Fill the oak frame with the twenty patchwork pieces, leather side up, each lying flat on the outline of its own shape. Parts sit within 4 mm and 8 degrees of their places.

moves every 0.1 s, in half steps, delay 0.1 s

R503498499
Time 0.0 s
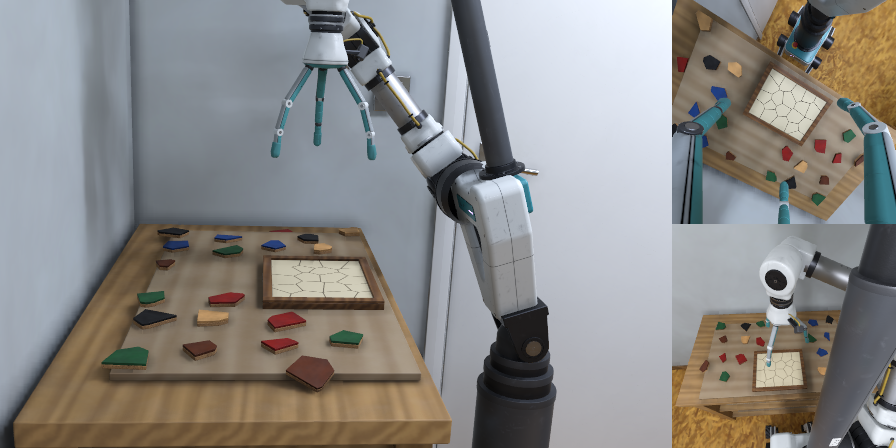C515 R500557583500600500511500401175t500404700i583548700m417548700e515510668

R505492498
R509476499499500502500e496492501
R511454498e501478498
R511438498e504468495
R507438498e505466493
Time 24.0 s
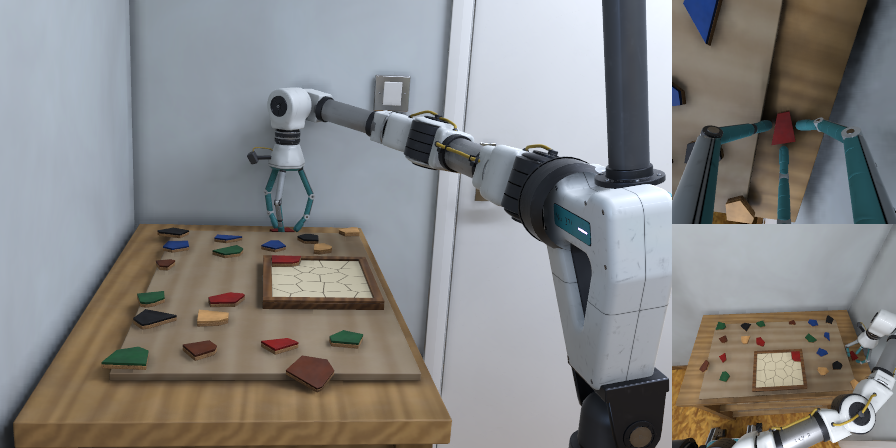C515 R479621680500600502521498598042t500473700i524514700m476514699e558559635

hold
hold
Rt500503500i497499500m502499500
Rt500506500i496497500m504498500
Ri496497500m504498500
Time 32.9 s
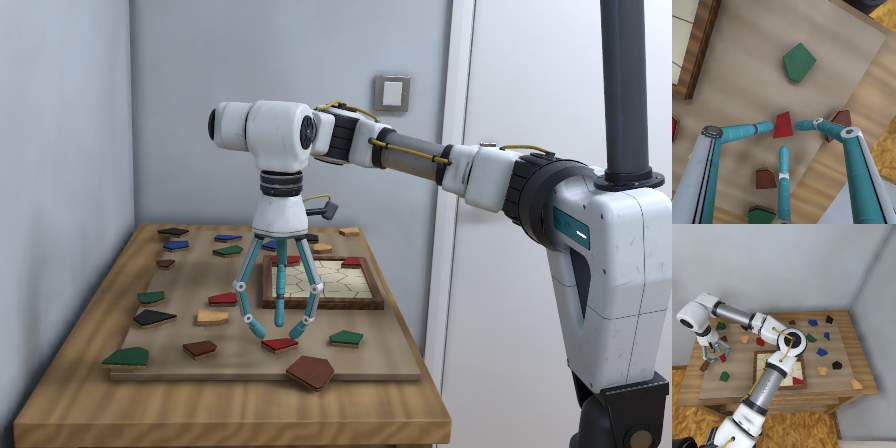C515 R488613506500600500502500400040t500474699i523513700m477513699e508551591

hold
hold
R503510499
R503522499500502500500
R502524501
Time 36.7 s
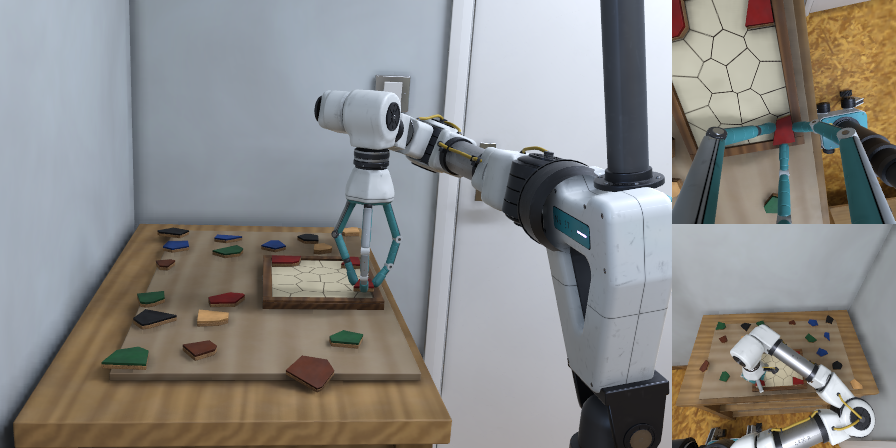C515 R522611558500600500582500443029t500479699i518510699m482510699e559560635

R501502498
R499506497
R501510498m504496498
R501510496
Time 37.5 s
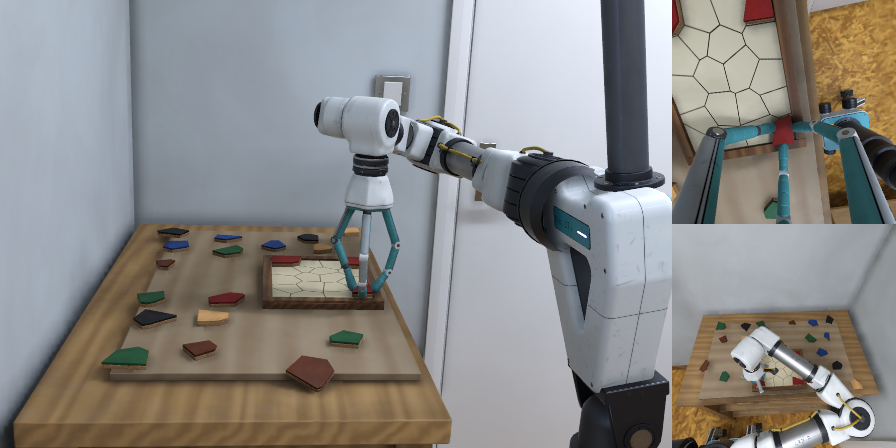C515 R521614558500600500582500443029t500479699i518510699m482510699e559561635

hold
R503498497
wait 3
Rt500503499i497497499m504499499
Rt500501500i499499500m501499500
Rt500499500i501500500m499500500
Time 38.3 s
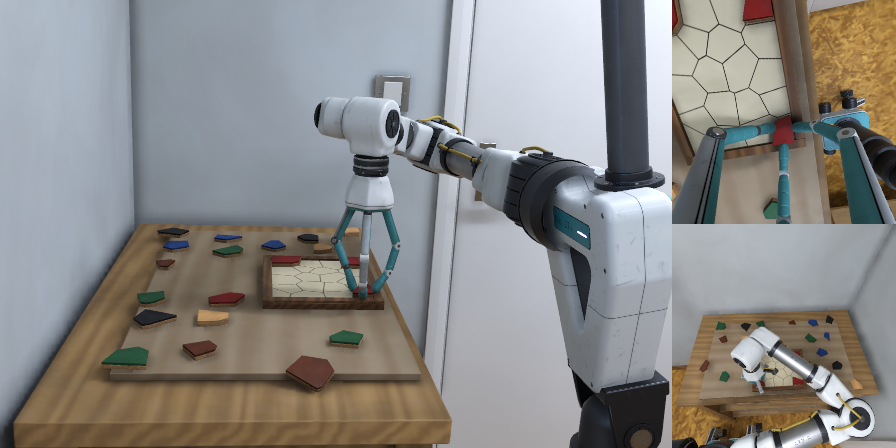C515 R522614558500600500582500443029t500479699i518510699m482510699e559561636

Rt500499500i501501500m499500500
Rt500498500i502501500m498501500
Rt500498500i502501500m498501500
Ri502501500m498501500
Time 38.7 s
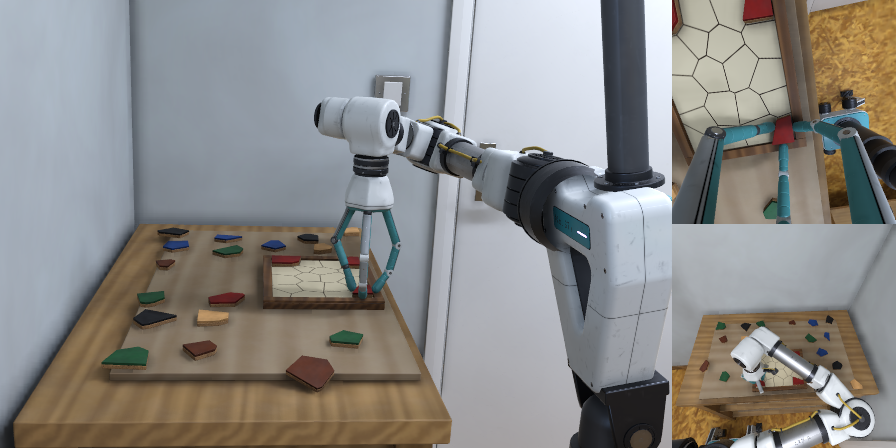C515 R522614558500600500582500443032t500477699i519511699m480510699e559561635

hold
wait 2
R503478499t500496500i504502500m496502500
R500460500i504503500m496503500
R486450516500496500500
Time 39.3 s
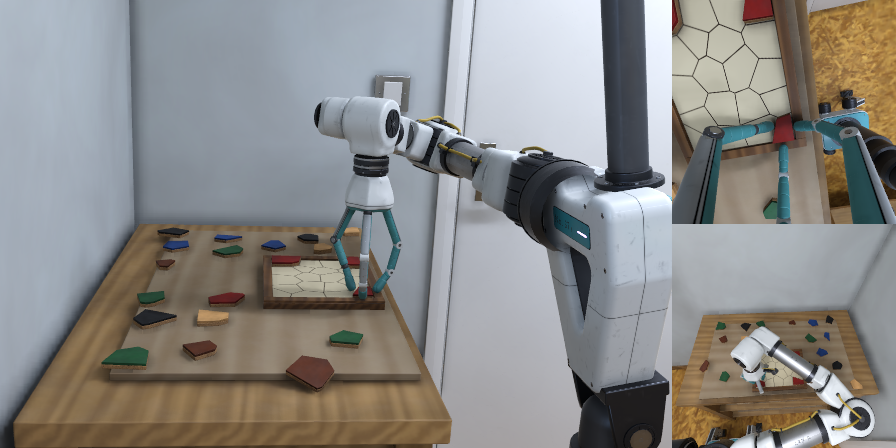C515 R522613558500600500582500443038t500475699i522512699m478512699e559561635

R468456537500490500500t500499500
R443472567500482500500
R424486590500476500500
R413496603500474500500
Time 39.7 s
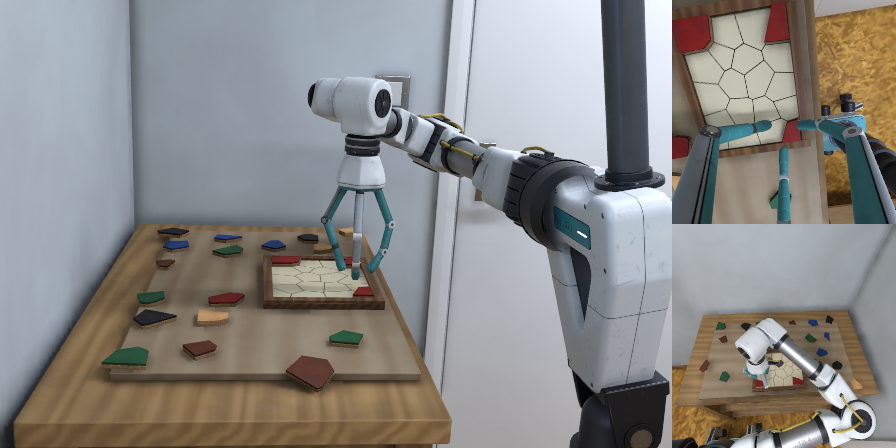C515 R516606564500600500585500447044t500472699i525514699m475514699e560560636

R410498606502472501500
R410498606501472503500
R410498606501472503500
R410498606501472503500e492498499
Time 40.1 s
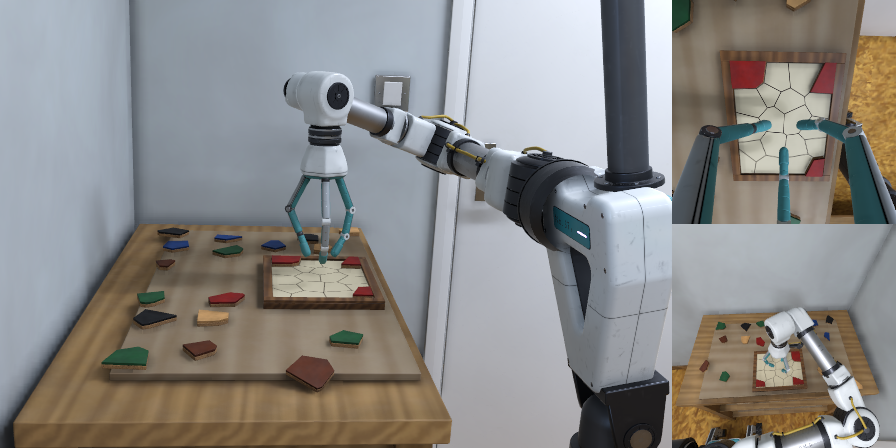C515 R500605583501600499593499462045t500471699i525514699m475514699e564561637

R410498606501472503500e479492495
R408496605503470503500
R408496605503472503500
R408496605503472503500
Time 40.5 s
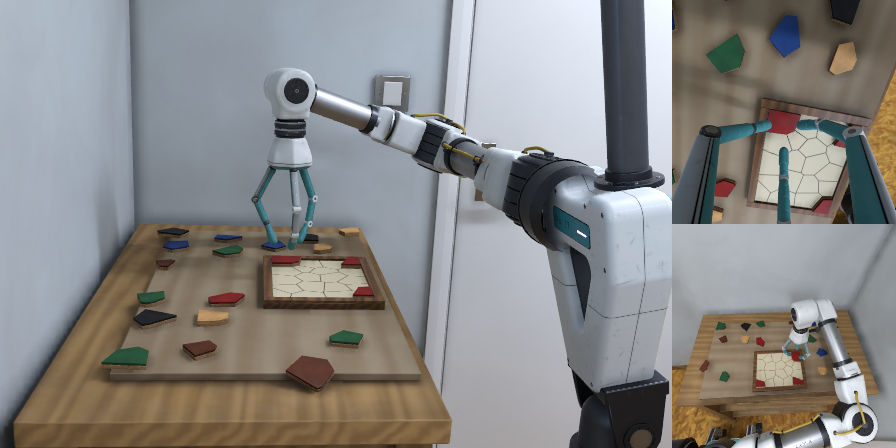C515 R483606603501600499598499479045t500471699i525514699m475514699e561561636

R408498605501472503500
R408498605501470503500
R408498605503472503500
R408496605503472503500
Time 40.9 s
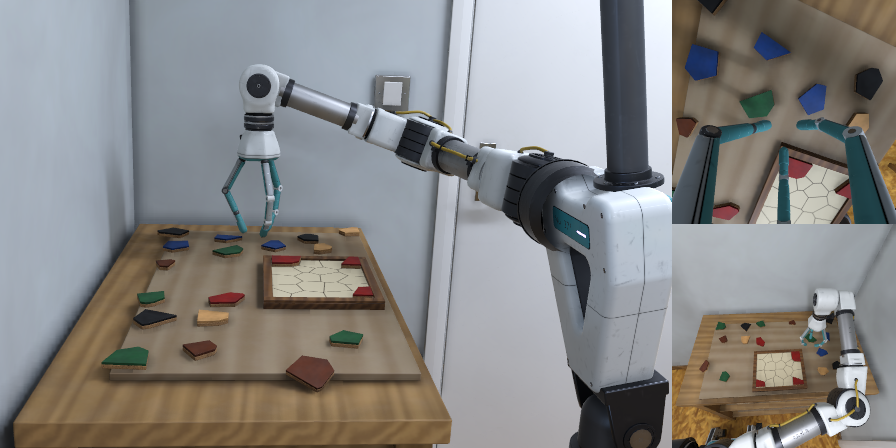C515 R467606622501600498600499497045t500471699i525514699m475514699e551559632

R409498602503472503500
R424514584503476503500
R442530562504482501500
R468538536
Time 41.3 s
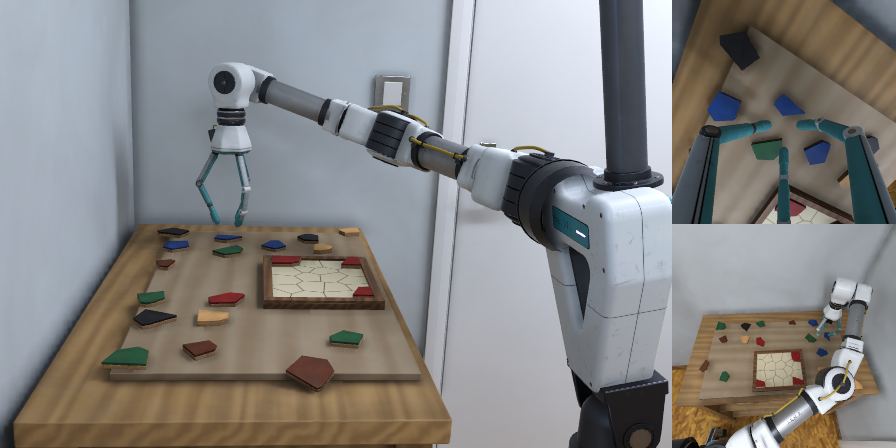C515 R451607641501600498599499513045t500471699i525514699m475514699e536556623

R486534514503494503500
R499520502503498503500
hold
hold
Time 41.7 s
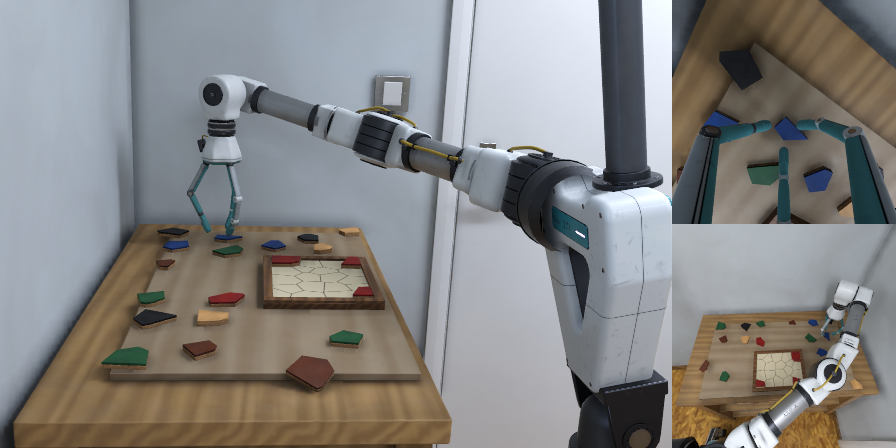C515 R446613646500600499598500518045t500471699i525514699m475514699e531557620

hold
hold
R508500496
R510504495
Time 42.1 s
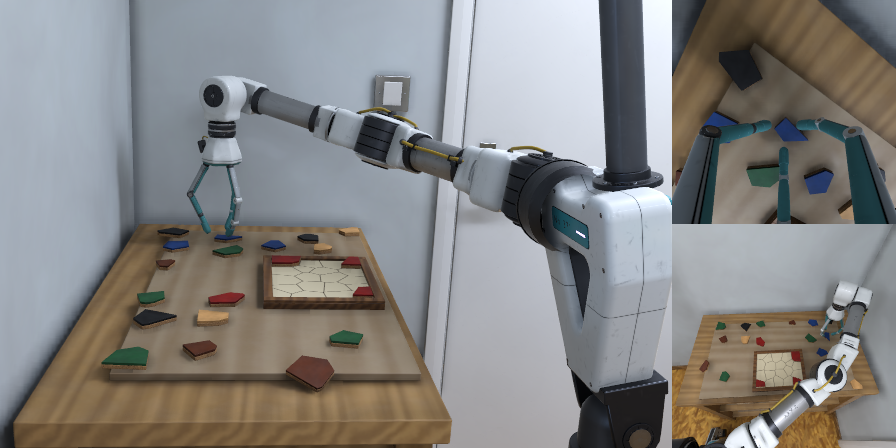C515 R446614646500600500598500518045t500471699i525514699m475514699e531557620

R510512495
R506514496
R503514497
R503510497
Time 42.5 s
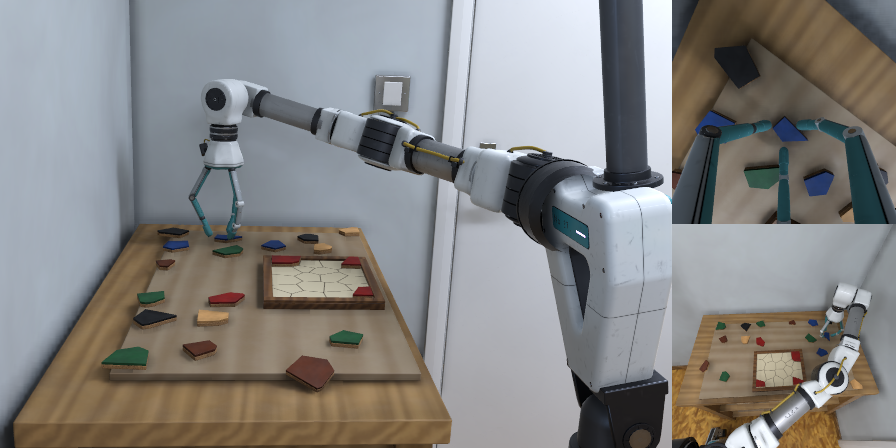C515 R447616646500600500598500518045t500471699i525514699m475514699e533558621

R503506497
hold
hold
R503496497
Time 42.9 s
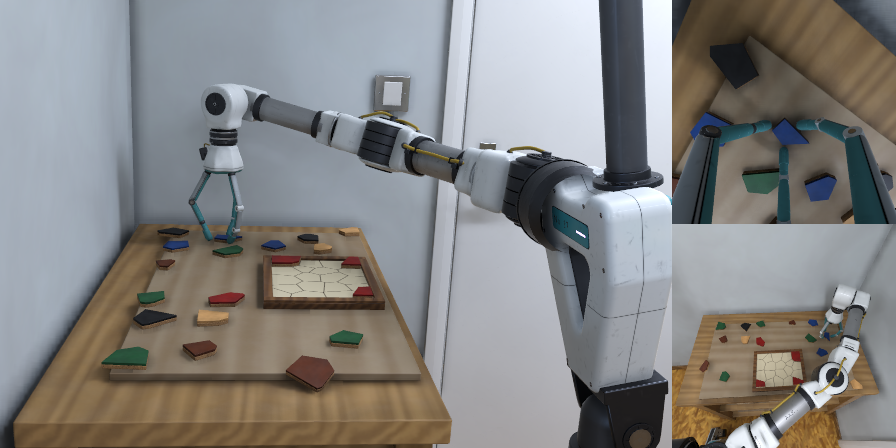C515 R447618646500600500598500518045t500471699i525514699m475514699e533559622

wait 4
R506496496
hold
hold
hold
R503496497
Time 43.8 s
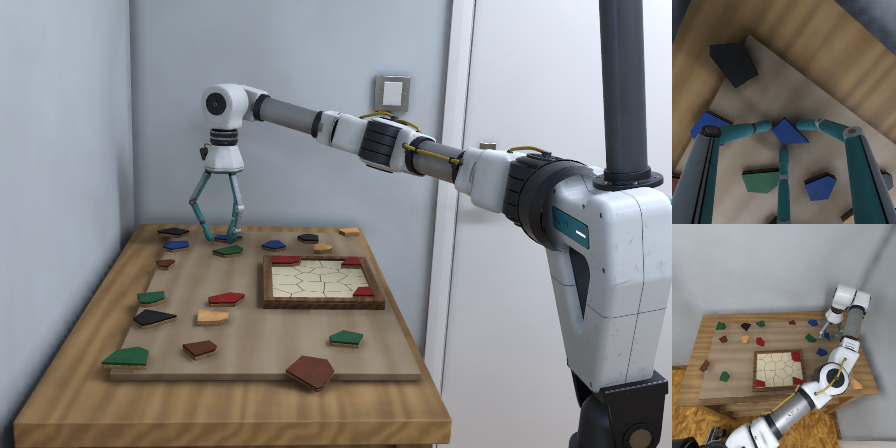C515 R447618646500600500598500518045t500471699i525514699m475514699e534559622

hold
Rt500505500i496498500m504498500
hold
Rt500505500i496498500m504498500
Rt500505500i497498500m504498500
Rt500505500i497498500
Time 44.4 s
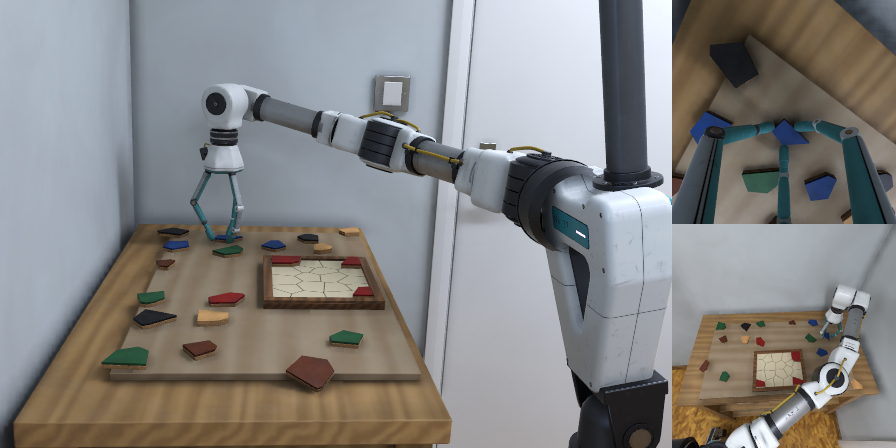C515 R447618646500600500598500518034t500478700i521512699m479512699e534559622

Rt500501500i499499500m501499500
Rt500504498i495497498m505496498
hold
R503486497t500505499i494496499m506496499
R503464497
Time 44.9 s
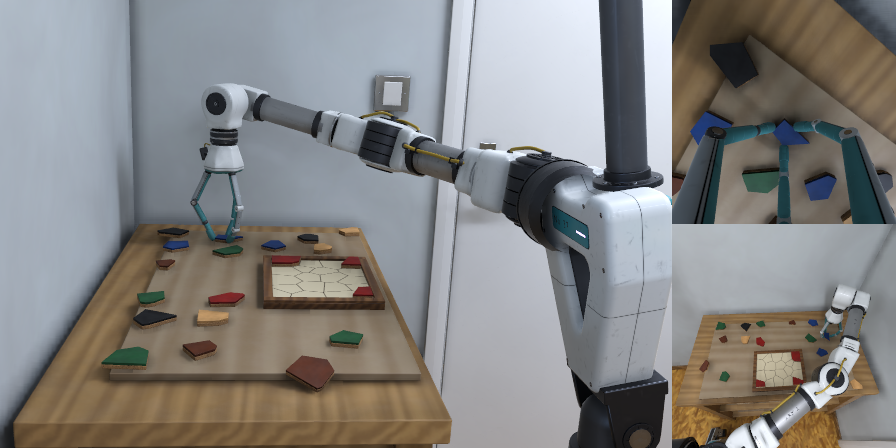C515 R447618646500600500598500518033t500478699i520512699m480512699e534559622

R509446486500494500500
R519436464500482500500i495497498
R531444435500464500500e528488518
R545460403500448500500e541496529
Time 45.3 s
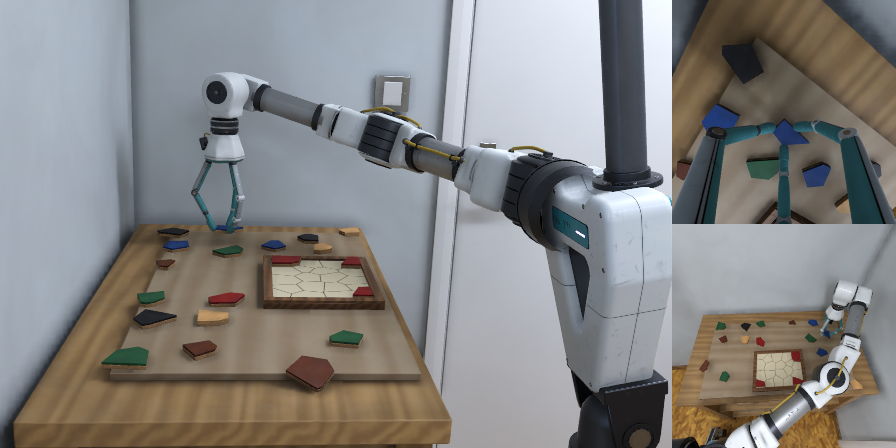C515 R448610644500600500598500522033t500479700i520512700m480512700e534557622

R554478383500436500500
R560490373500430500500
R560496371498428499500
R558498370499430497500
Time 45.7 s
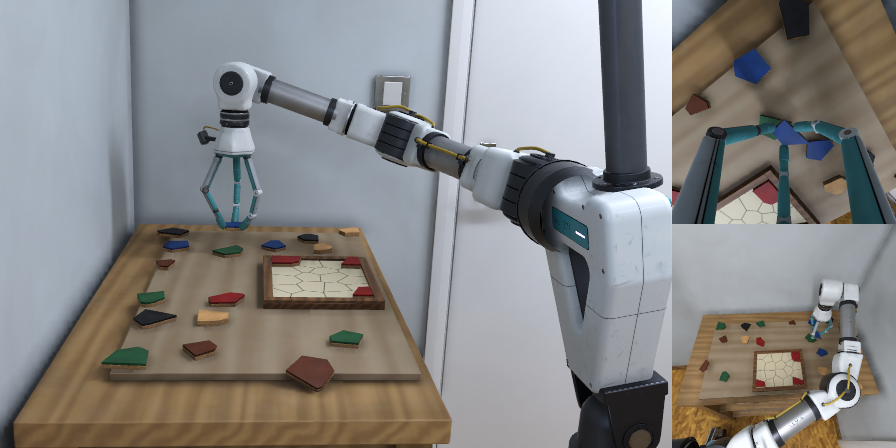C515 R456605625499600501584500555033t500479700i520512699m480512700e543557628

R558498372499430497500
R558498372499430497500
R558498372496428499500
R558496372496428499500
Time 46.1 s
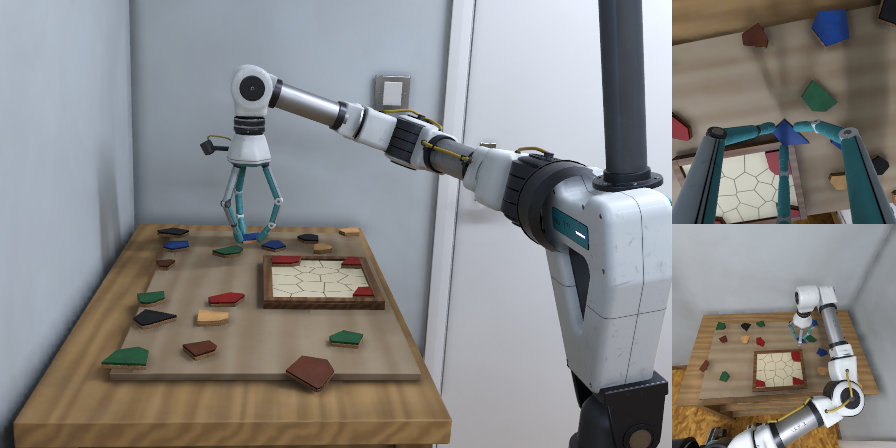C515 R466605603499600501552499585033t500479700i520512699m480512700e547559630

R558498372499430497500
R558498372499430497500e479496488
R558496372499430497500e477494488
R558496372498430499500i494498499m506496498
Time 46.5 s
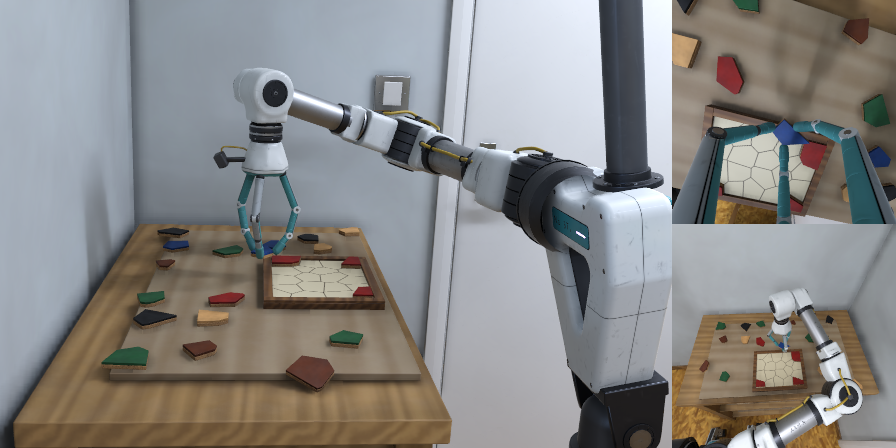C515 R476605580500600501510499599033t500479700i520512699m480512700e545559629

R553504385498436499500
R544514405498448499500
R530522438498464499500
R518526468
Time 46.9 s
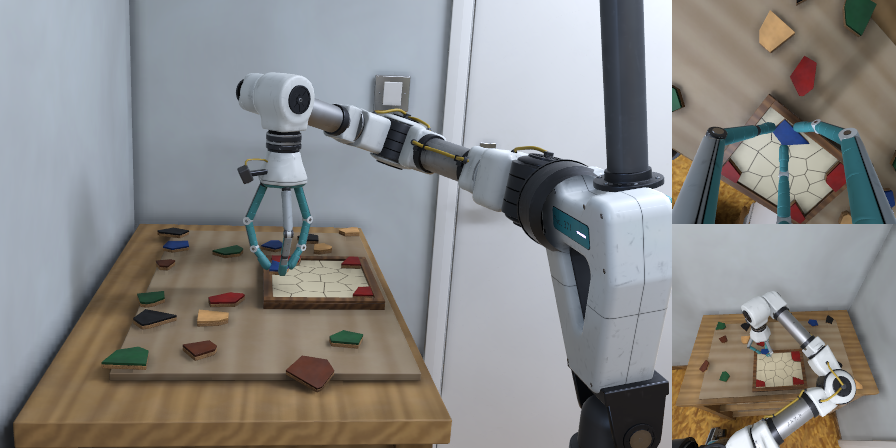C515 R485606559500600501471499596033t500479700i519512699m479512700e539558625

R507522487
R503514497
hold
hold
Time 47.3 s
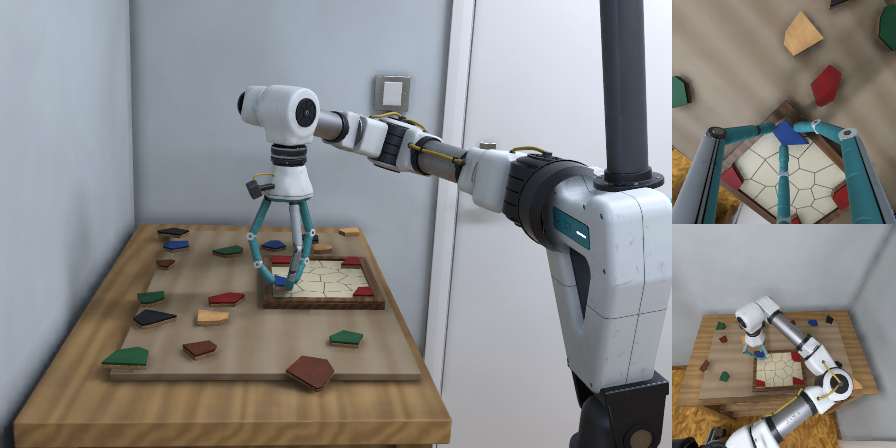C515 R487611555500600500463500593033t500479700i519512699m479512700e538560625

Ri495497499m507497498
hold
hold
hold
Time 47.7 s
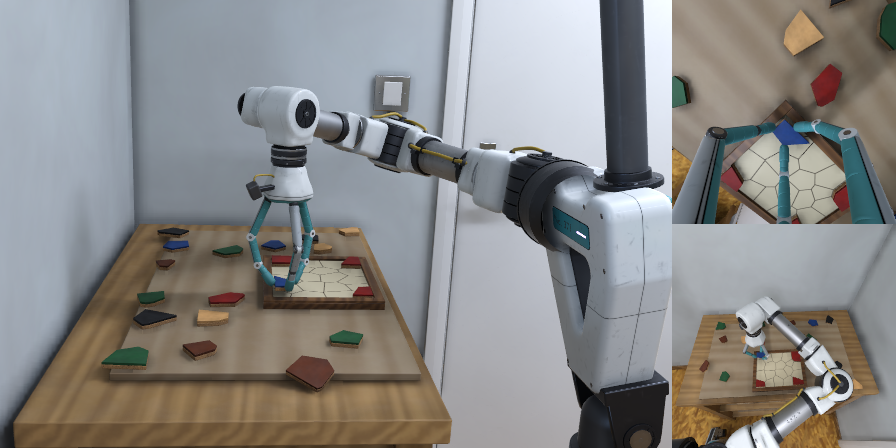C515 R487611555500600500463500593033t500479700i520512700m480512700e538560625

R500498500
hold
hold
hold
R501498496500504500500
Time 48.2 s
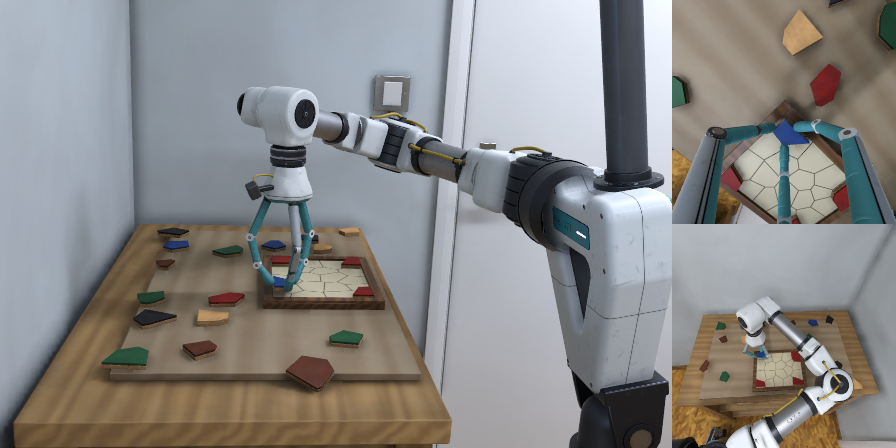C515 R487611555500600500463500593033t500479700i520512700m480512700e538560625

R501500496500506500500
R501506496
R503510499
R503510499
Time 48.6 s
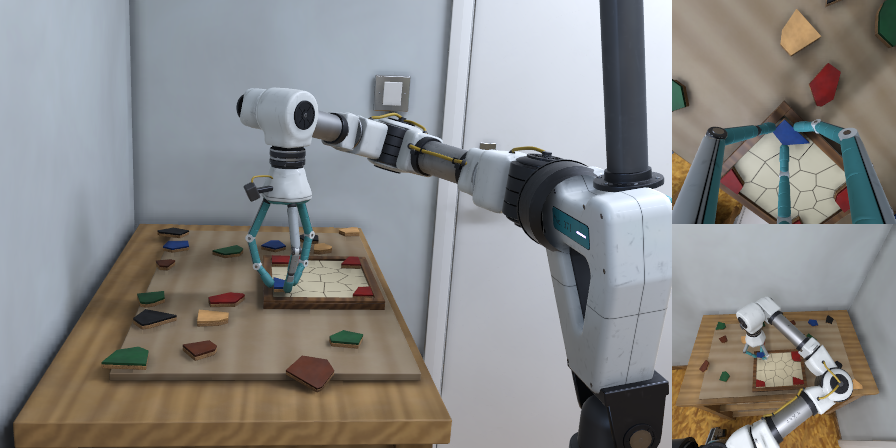C515 R487612555500600500466500594033t500479700i520512700m480512700e538560625

R503508499
hold
R503502499
R501500496
